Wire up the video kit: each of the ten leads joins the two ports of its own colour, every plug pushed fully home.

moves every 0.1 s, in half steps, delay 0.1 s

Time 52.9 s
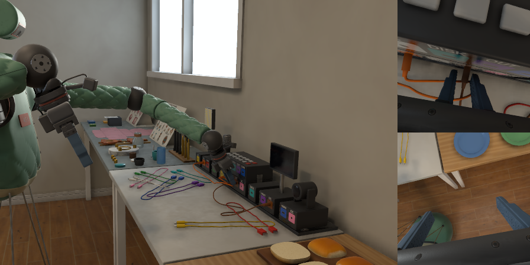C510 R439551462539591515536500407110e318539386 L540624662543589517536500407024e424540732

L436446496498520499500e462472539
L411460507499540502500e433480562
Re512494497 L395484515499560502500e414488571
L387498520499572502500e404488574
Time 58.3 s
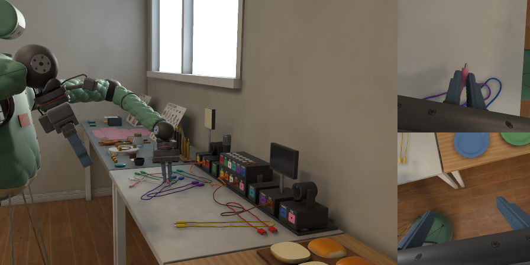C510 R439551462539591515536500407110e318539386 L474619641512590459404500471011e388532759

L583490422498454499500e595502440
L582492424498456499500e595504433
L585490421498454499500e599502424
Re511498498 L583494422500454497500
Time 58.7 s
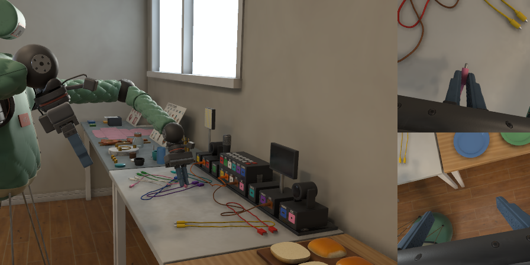C510 R439551462539591515536500407110e318539386 L492617624525590464419500442011e408532746

L582494421500454497500
L583490422500454497500
L581496423498456499500
L583494422498454499500
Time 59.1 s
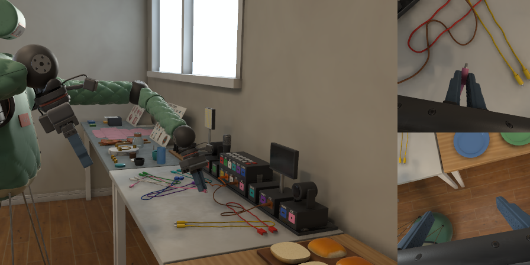C510 R439551462539591515536500407110e318539386 L510616607536590474442500418011e427532729

L583494422498454499500e581518388
L583496422501454498500e576512385
Re508498499 L583496422501454498500e572516380
L583498422501454498500e564516374
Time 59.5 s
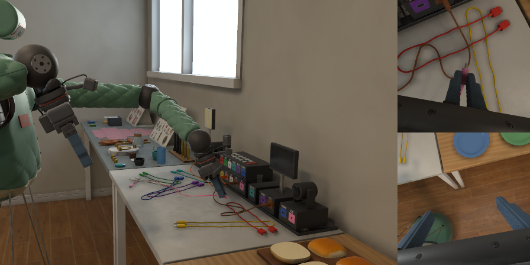C510 R439551462539591515535500407110e318540386 L528616590543589487472500404011e443535708

L582496424500456497500e558514369
L582498424500454497500e554524357
L582496424501454498500e546522351
L581498423500454500500e539522343
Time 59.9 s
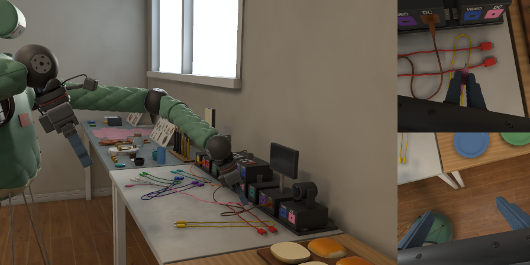C510 R439551462539591515535500407110e318539386 L544616576545589500500500400011e455538681

Re507500497 L581502425500456497500e532524336
L576512446500466497500
L565526468501476498500
L548532495501486498500
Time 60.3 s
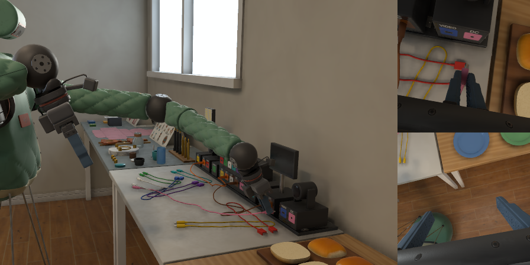C510 R439551462539591515536500407110e318539386 L563618559543589514532500405011e461542651

L534528507
L518514513
L503502507
hold
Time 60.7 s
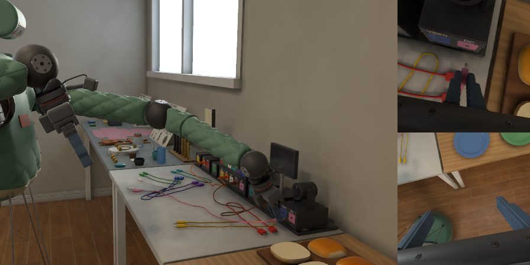C510 R439551462539591515536500407110e319539386 L569624559543589516536500407011e461547641

hold
hold
hold
L509502511
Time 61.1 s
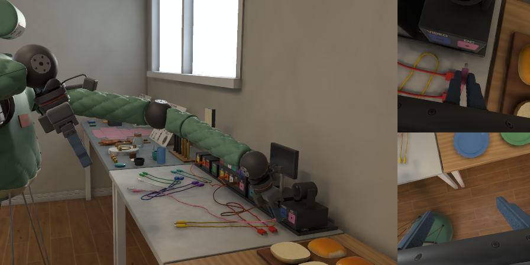C510 R439551462539591515535500407110e318539386 L569624559543589517536500407011e461547641

L522504521
L529502521
L530498517e499510460
L525496513498500499500e501506461
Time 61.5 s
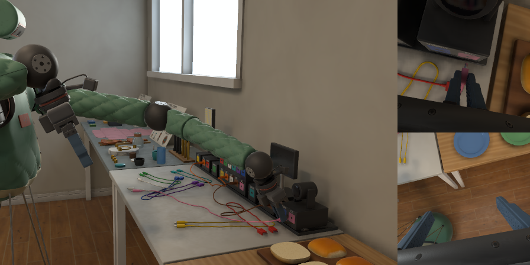C510 R439551462539591515536500407110e318539386 L574625562543589516536500407011e461549640

L520494510
L516494509
L517498510
L516498509
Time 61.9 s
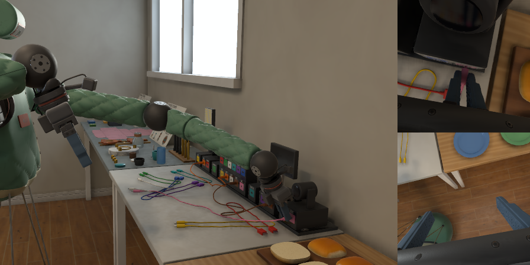C510 R438551462540591515535500407110e318539386 L578625564542589516536500407011e461548637

hold
hold
hold
L511498508
L515498511
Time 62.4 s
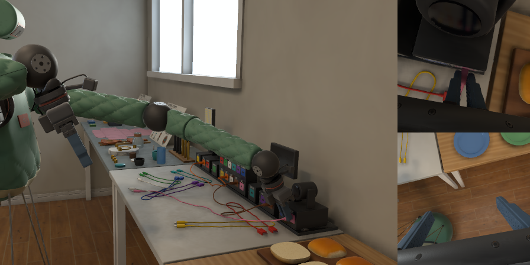C510 R439551462539591515536500407110e319539386 L578625564542589516536500407011e461549636

hold
hold
L508498506
L502498504
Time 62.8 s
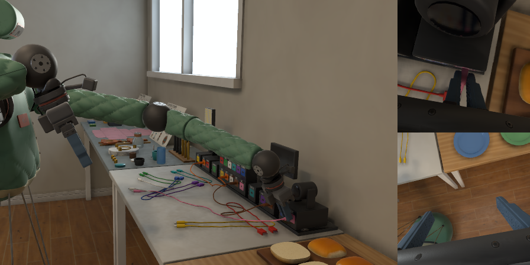C510 R439551462540591515536500407110e319539386 L578625564541590516536500407011e461549635

L498498503
hold
L498498503
hold
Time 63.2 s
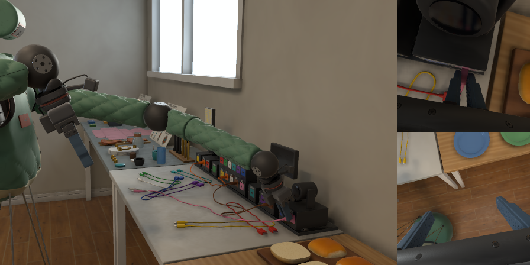C510 R439551462539591515536500407110e319539386 L578625564543589516536499407011e461549637

hold
hold
L496496502500500500515
hold
hold
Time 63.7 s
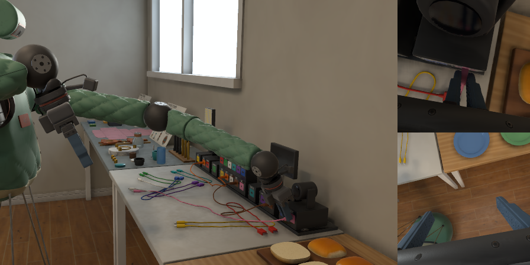C510 R439551462539591515536500407110e319539386 L578625564543589516536499407011e461549637

hold
hold
L488480499
L476464495
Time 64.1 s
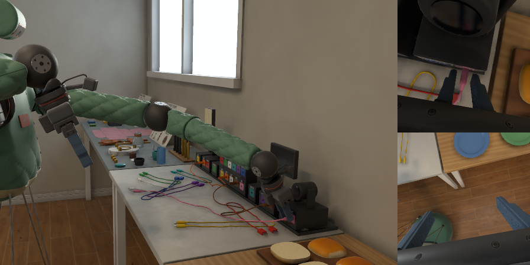C510 R439551462539591515536500407110e318539386 L578625564543589516536499407026e461549637

L454448502500510500500
L435446515500526500500e500460579
Re508496499 L418460542500546500500e490452626
L404482561499562502500e479468648
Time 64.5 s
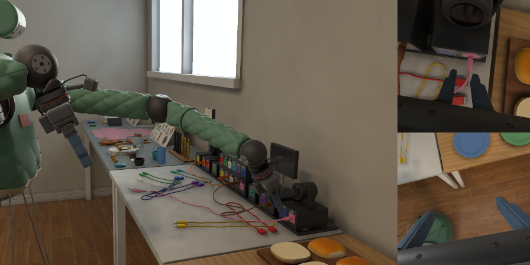C510 R439551462539591515536500407110e318539386 L568615565545589511524500403026e461542650

L400502573500570503500e466494653
L401498572499574502500e457500644
Re508500499 L401502569499574502500e453502634
L402498570499572502500
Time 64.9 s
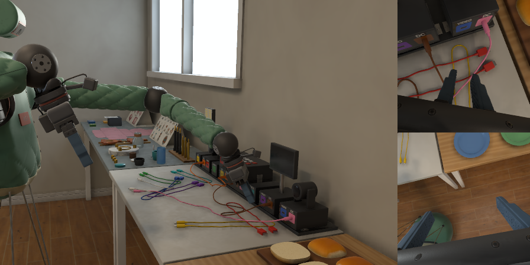C510 R439551462540591515536500407110e318538386 L548614579544589488474500403026e454536684

L398502572500574503500
L400496573500574503500
L398500572499574502500e438508596
L398500572500576500500e434510591
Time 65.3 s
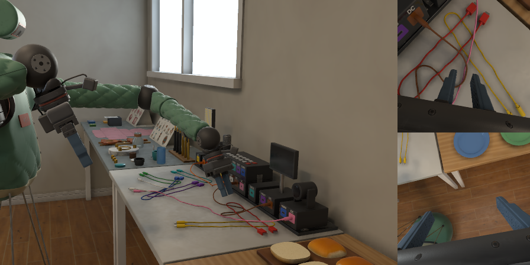C510 R439551462539591515536500407110e318539386 L527615594532589468429500429026e441536710

Re510498497 L398500572500574500500e438512579
L400500571500574500500
L400502573500574503500
L400498573502574501500
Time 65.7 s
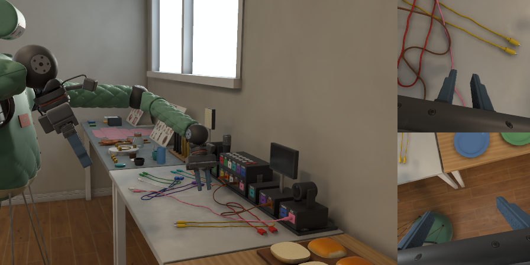C510 R439551462539591515536500407110e318539386 L506615609512589457403501476026e427538729

L398500572502574501500e448512549
L400498571500574500500e453506540
L400500573499574502500e456502537
L399502575502574501500
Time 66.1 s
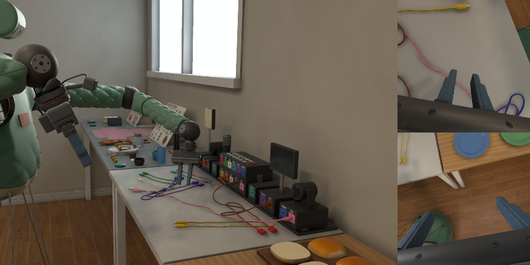C510 R439551462539591515536500407110e318539386 L486615624489590458404501528026e414540741

L399500575502574501500
L400500573500572500500
L399502575500574500500e456496530
Re510496497 L399500575502574501500e462488525
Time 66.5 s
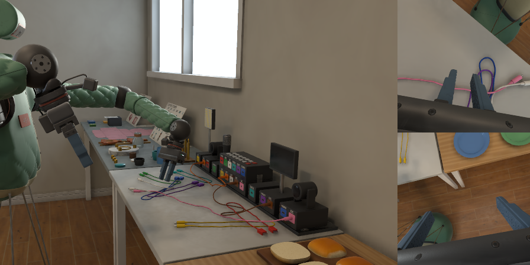C510 R439551462539591515536500407110e318539386 L465615639470590469431501572026e403540749

L402500575502574501500e462488525
L403504573500572500500e457494526
L410508570500568500500
L418520562500560500500
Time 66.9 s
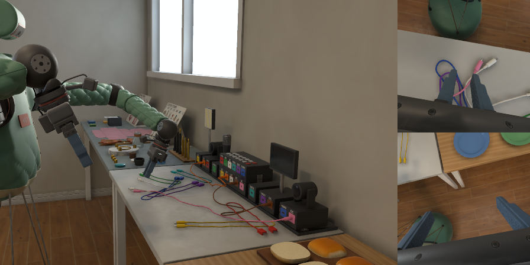C510 R439551462539591515536500407110e318539386 L445616654459591489477501597026e393538756

L450534538502536501500
L480538518502516501500
L498526503
L498508499500500500500
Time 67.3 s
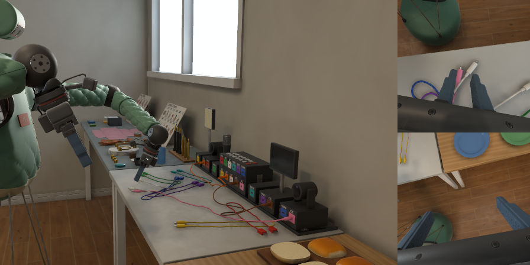C510 R439551462539591515536500407110e318539386 L436623661457590499500500600026e387539759

L497498500
hold
hold
hold
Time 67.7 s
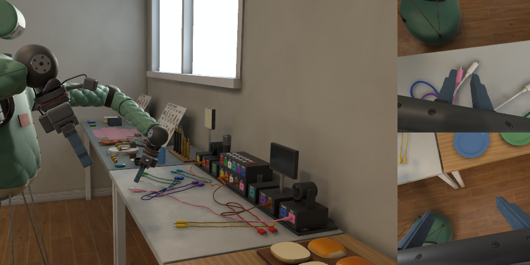C510 R439551462539591515536500407110e318539386 L436623661458591499499500600026e387540759

L498510499500498483500
L500522497500496466500
L498534496500496458500
L498542496502496457500e468510514
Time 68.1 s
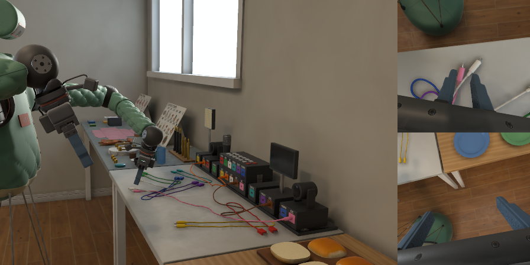C510 R439551462539591515536500407110e318539386 L437627660472596499498500600026e384541760

L497540498501498471500
L500528500
L500516500
L497508500500500500474
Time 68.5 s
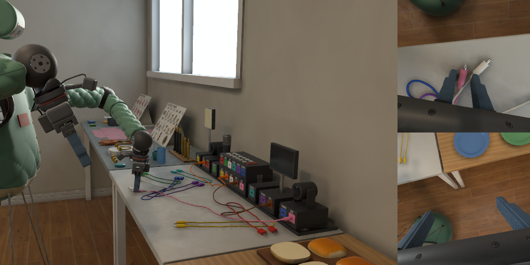C510 R439551462540591515535500407110e318539386 L436633659488599500497500600026e379543762

hold
hold
L497508500497500500500
hold
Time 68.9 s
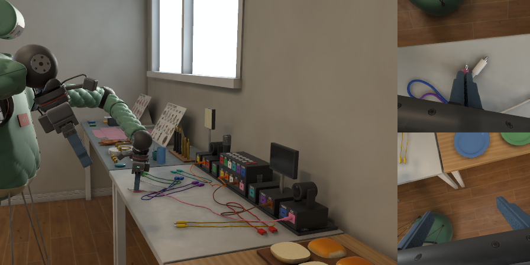C510 R439551462539591515536500407110e318539386 L436633659489599500497499600000e379543762

hold
hold
L498500503
L498488503499500504518
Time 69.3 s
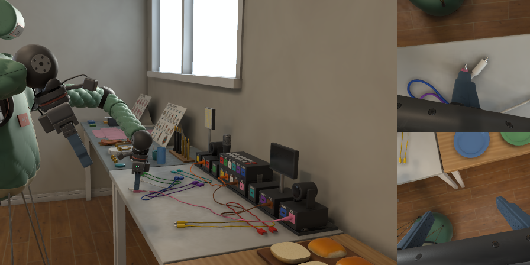C510 R439551462539591515536500407110e319539386 L436633659488599499497500600000e379543762

L499476502500500524500
L499466502500500542527
L500468500498500543500
L498478499498500533500
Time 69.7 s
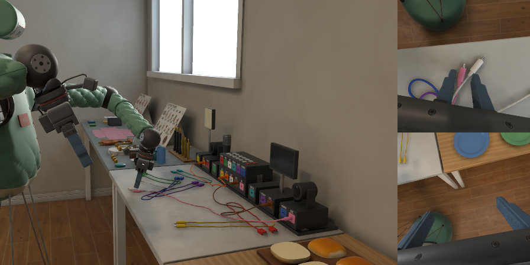C510 R439551462539591515535500407110e318539386 L437629660473596499496500600027e384542760

L497490500499500519500
hold
L496498502499500502500
hold
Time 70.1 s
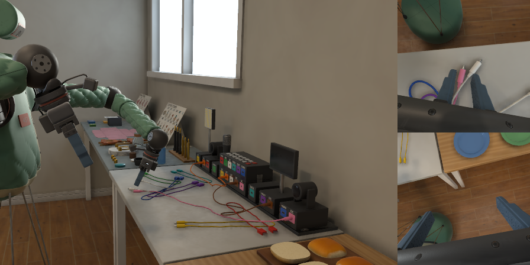C510 R439551462539591515536500407110e318539386 L437627659458591498496500600027e388542758

L499498502
L497500500500500500497
L481506499e500498500
L465512497500502500500
L455520497501504498497
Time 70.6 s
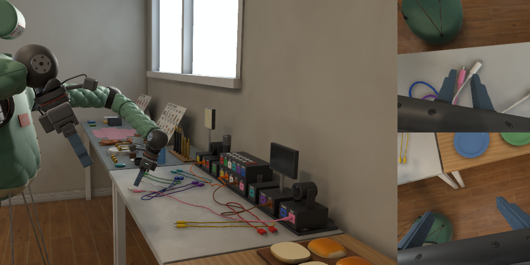C510 R439551462539591515536500407110e318539386 L436627659458591498496501600027e388542758

L458526497501504498500
L474528498
L490528500
L499518502
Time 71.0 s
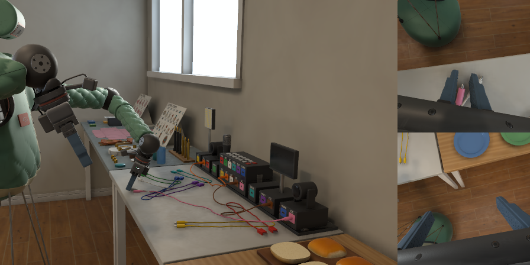C510 R439551462540591515536500407110e318539386 L428633658458591500499500600021e385544759

hold
hold
L512498501500500500500
L523498502
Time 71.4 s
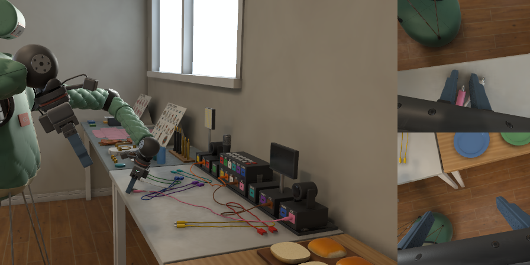C510 R439551462539591515536500407110e318539386 L428635658458591500499500600021e386545759

L529498501
L529498501
L529498501e523496489
L524498500e521492491
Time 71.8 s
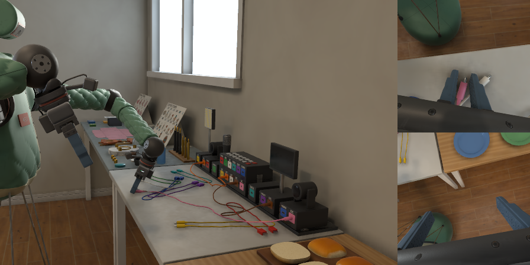C510 R439551462539591515536500407110e318539386 L433635658458591500499500600021e389545757

L516498502e515496493
hold
hold
L496498502500500500479
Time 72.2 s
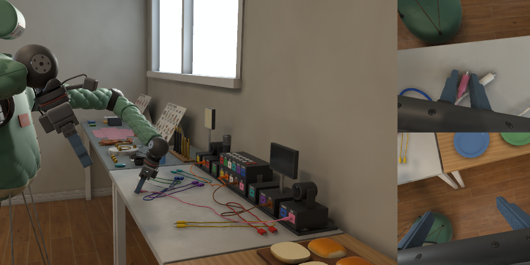C510 R439551462539591515536500407110e318539386 L437635658458591500499500600021e391544756

hold
hold
hold
hold
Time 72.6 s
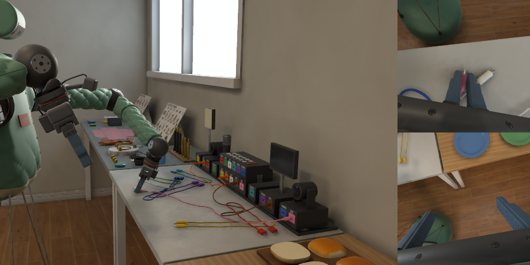C510 R439551462539591515536500407110e318539386 L437635658458591500499500600011e391544756

hold
L492498501
L484498501
L480498500
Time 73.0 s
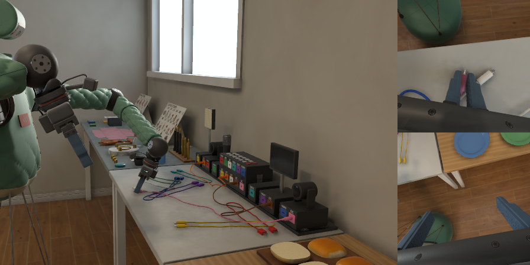C510 R439551462539591515536500407110e318539386 L436635658458591500499500600011e391544756

L480498500500500500510
L487500501500500500506
hold
hold
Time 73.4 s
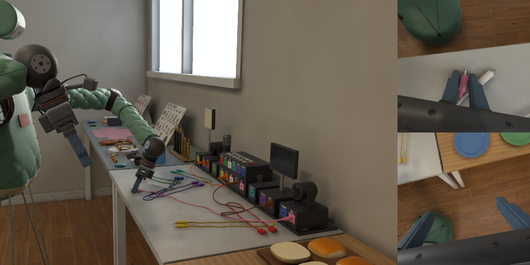C510 R439551462539591515536500407110e318539386 L433635658458591500499500600021e389545757

hold
hold
hold
hold
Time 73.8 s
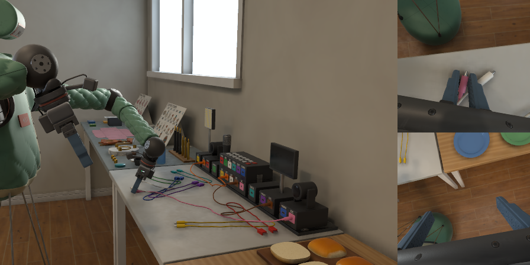C510 R439551462539591515536500407110e318539386 L433635658458591500499500600017e389545757

L506498502498502499500
L515498503498504499500
L519498504498506499500
L518498503
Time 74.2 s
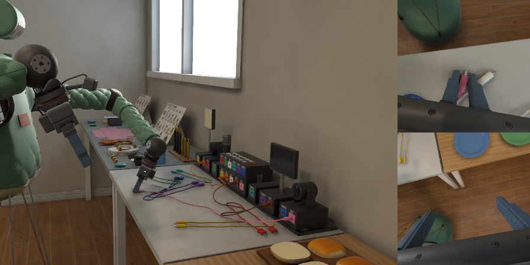C510 R439551462539591515536500407110e318539386 L435635659458591500501501600017e390545757

L510498503
hold
L499498502
L497498500501502498483
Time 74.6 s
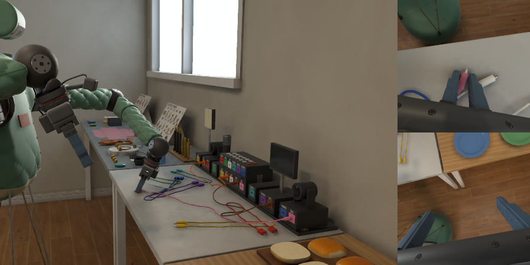C510 R439551462539591515536500407110e318539386 L438635659458591500502501600017e391545756

hold
L499498502500500500500
L499498502
hold
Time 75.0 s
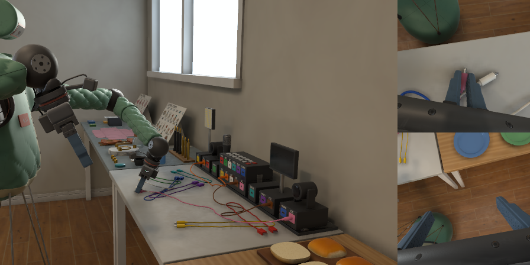C510 R439551462539591515536500407110e318539386 L438635659458591501502500600011e391545756

hold
hold
L497480500
L502460501500496500500
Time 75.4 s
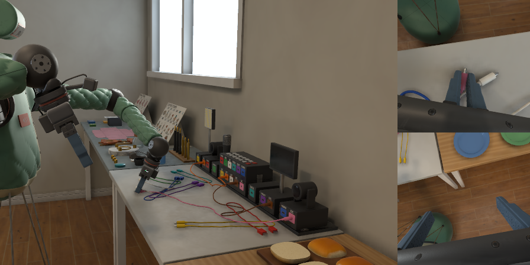C510 R439551462539591515536500407110e318539386 L438635659458591501502500600011e391545756

L521446498500476500500
L544444494500450500500e498478503
L563456491500430500500e498482503
L573472488498420499500e496496502
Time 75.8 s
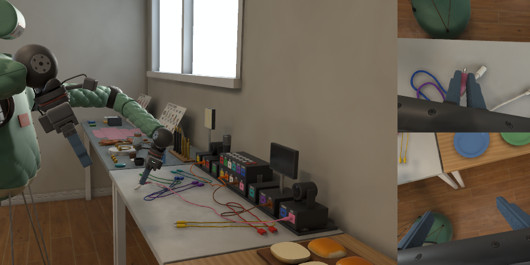C510 R439551462539591515536500407110e318539386 L442625658459591494485500599011e390541757

L577482486497416500500e497506500
L577484489497416500500e497506500
L579484490498416499500e496500502
L576486491501416498500e500500500
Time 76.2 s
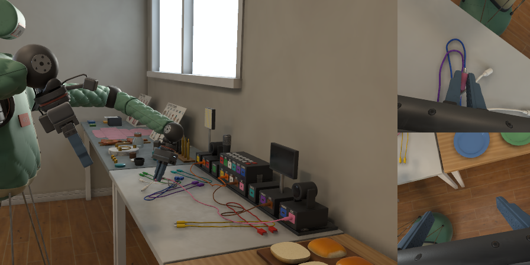C510 R439551462539591515536500407110e318539386 L461621655472590468426500567011e389541758

L575486488500416500500e504500498
L578486487498416499500e508500496
L577486489498416499500e512496494
L579490490500414500500e519492491
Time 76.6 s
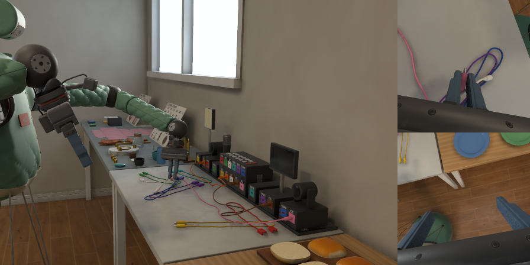C510 R439551462539591515536500407110e318539386 L477618652495590458401500513011e389540758

L579490490500414500500e528492486
L577492489501416498500e532494483
L576494491501416498500e541492478
L573494491500418500500e546494474
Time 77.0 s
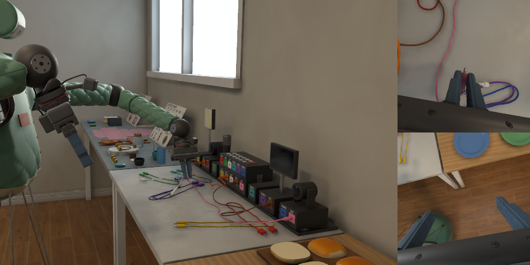C510 R439551462539591515536500407110e318539386 L494617650520590463412500452011e393538756

L573496491498418499500e553500467
L573496491498416499500e563506457
L573500491500418500500e567512452
Re510498497 L577498492500414500500e578514440
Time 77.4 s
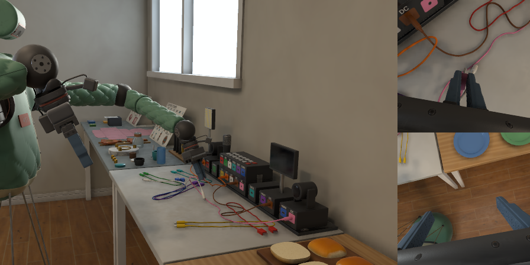C510 R439551462539591515536500407110e318539386 L510617648538590480455499411011e403537749

L575500492500416500500e580514434
L575502492500416500500e584516425
L575510495500424500500e582518421
L569526500500440500500
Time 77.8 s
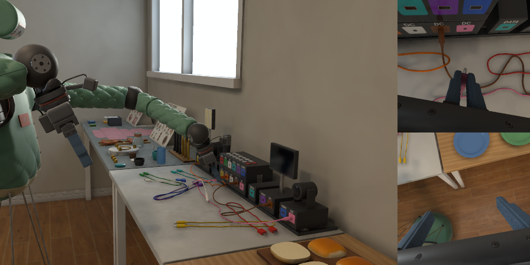C510 R439551462539591515536500407110e318539386 L527617646542591505513499401011e419540736

L556532508501462498500
L538530513
L519518511
hold
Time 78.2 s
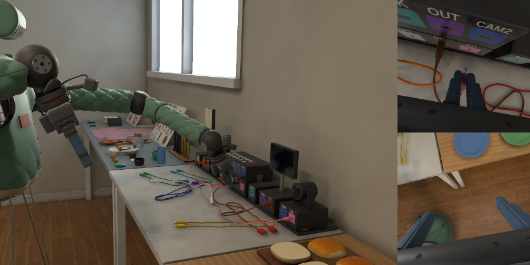C510 R439551462539591515536500407110e318540386 L538624647540590515535500406011e428544726

hold
hold
L511500505
L526502512500498500500
